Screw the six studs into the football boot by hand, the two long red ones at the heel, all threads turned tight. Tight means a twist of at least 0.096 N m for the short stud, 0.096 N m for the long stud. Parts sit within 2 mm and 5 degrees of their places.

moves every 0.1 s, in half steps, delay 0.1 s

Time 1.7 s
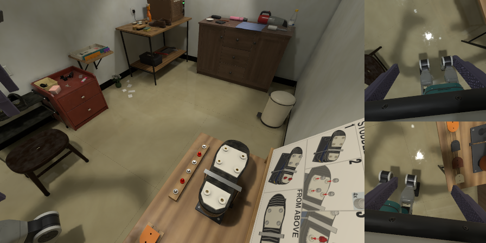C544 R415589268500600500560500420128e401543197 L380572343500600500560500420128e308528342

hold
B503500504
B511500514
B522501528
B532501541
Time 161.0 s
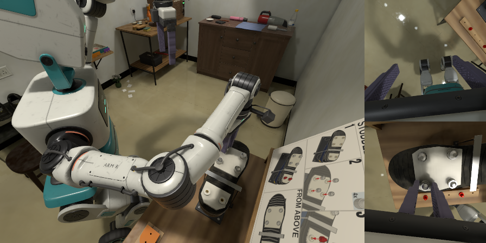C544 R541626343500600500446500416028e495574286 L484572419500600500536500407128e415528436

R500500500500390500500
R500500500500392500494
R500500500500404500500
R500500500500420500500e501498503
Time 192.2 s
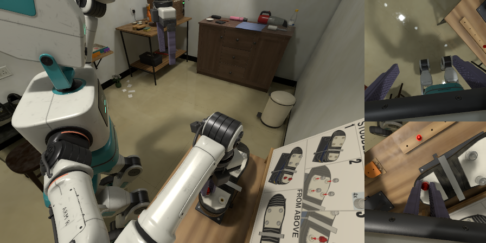C544 R519626302500600500599500516018e471581249 L484572419500600500536500407128e415527436

R500500500499548502500
R500500500500516500500
R500500500500502500500
R500500500500494500500
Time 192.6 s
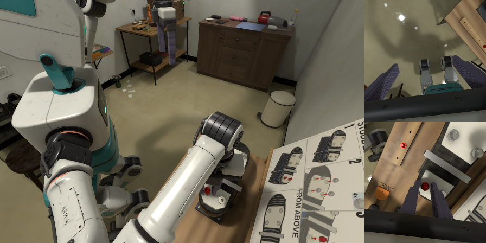C544 R519626302500600500599500485028e471581249 L484572419500600500536500407128e415528436

R500500500500464500500
R500500500500430500500
R500500500500408500500
R500502500500398500500
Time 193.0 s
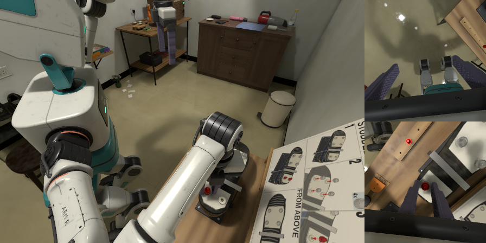C544 R519626302500600500597500522028e471582249 L484572419500600500536500407128e415527436

R500500500500392500500e498498499
R501500498500390500500
R500500500500392500500
R500500500500392500500
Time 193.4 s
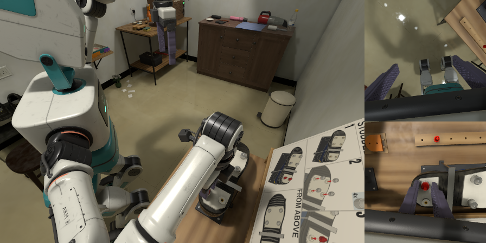C544 R519626302500600500549500587028e472582249 L484572419500600500536500407128e415528436

R500500500500392500500
R500500500501392498500e498498499
R500500500502392501500
R500500500502392501500
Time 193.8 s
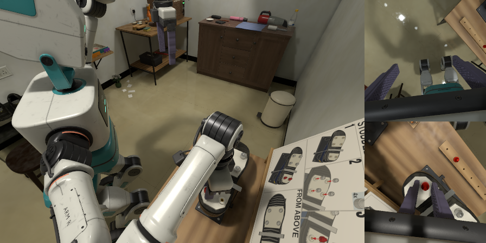C544 R519626302500600500459500591028e472582249 L484572419500600500536500407128e415528436

R500502500500390500500
R498500499501390498500
R500498500501392498500e498498499
R500500500500392500500
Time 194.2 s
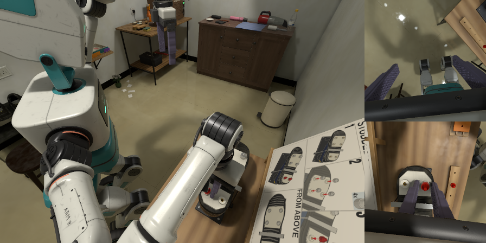C544 R519626302500600500408500540028e472583249 L484572419500600500536500407128e415527436

R500500500500392500500
R500502500500392500500
R500502500500392500500
R500500500500392500500e498498499
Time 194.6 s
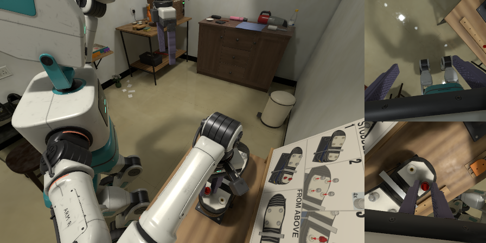C544 R519626302500600500409500459028e472584249 L484572419500600500536500407128e415527436

R500500500500392500500
R500498500500390500500
R500500500500390500500
R500500500500394500494
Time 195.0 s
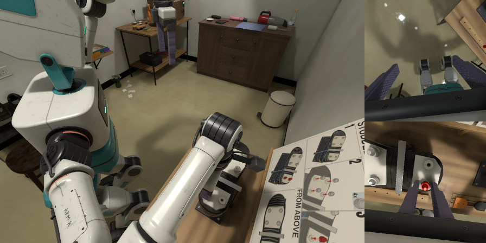C544 R519626302500600500480500402028e472584249 L484572419500600500536500407128e415528436

R500500500500404500500e498496499
R500500500500418500500
R500500500500452500500
R500502500500484500500
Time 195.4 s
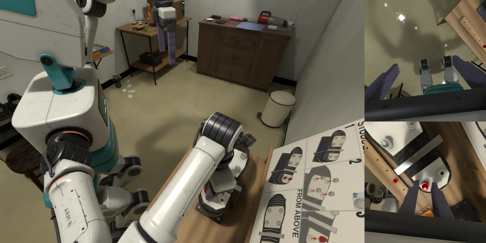C544 R519626302500600500536500407025e472584249 L484572419500600500536500407128e415528436

R500500500
R500500500500500500491
hold
hold
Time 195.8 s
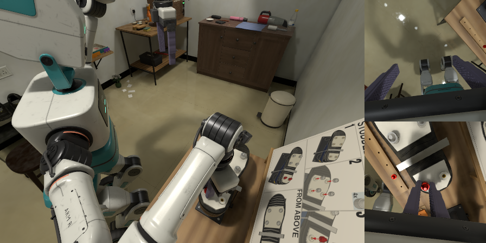C544 R519626302500600500538500408018e472584249 L484572419500600500536500407128e415528436

R500500500500500500492
R500500500500500500492
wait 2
R500500500500536500500
R500500500500574500500
R500500500500594500500
R500500500500602500500
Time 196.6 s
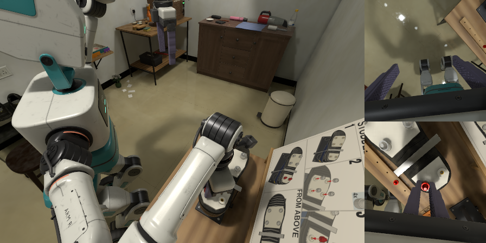C544 R519626302500600500502500400018e472584249 L484572419500600500536500407128e415528436

R500500500499606502500e498496499
R501500498499608502500
R501500498500610500500
R501500498498610499500
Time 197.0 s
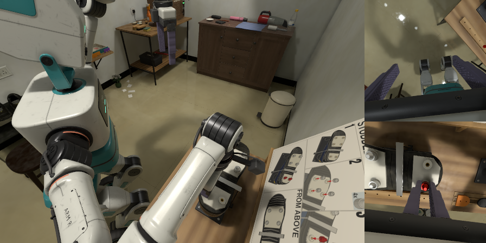C544 R519626303500600501421500438018e472584249 L484572419500600500536500407128e415528436

R501500498497608501500e501490503
R501500498499608502500
R501500498500608500500
R501500498500608500500
